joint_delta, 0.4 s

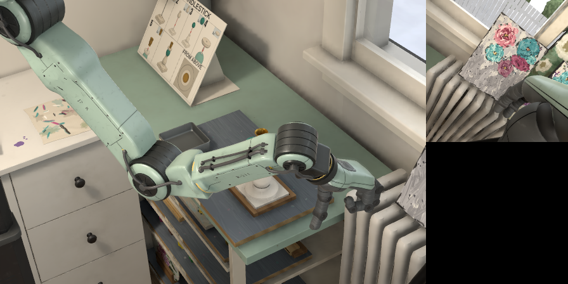R joints 58 35 90 30 -100 -43, 507 -464 357, 0 0 -100, 100 -5 0, 98, tips 19 -4 149, 30 112 150, 8 115 150, -13 48 80. Torso joints 839. Camera -182 -1265 1356, 36 70 -62, 87 -49 -5

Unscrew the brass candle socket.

R416397650438506621476t500510500i500483500m500482500r500500501
